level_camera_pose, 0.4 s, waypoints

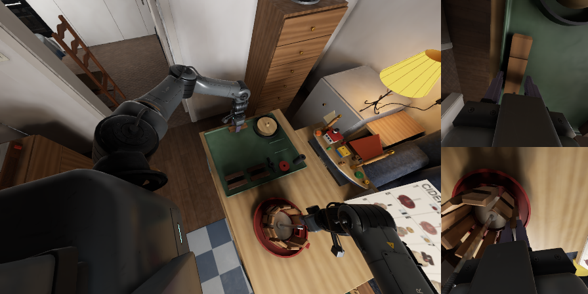R 349 677 -1, 0 100 1, 95 0 32, 11. L 97 793 534, 0 100 0, 34 0 -94, 47. Base. Camera 824, 0 90 44, 100 0 0
R587669250500600501595500532011 L524698383500600500534500406047 B500500500

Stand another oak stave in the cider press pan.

R587670250500600500595499532030 L524698384500600501534501406010
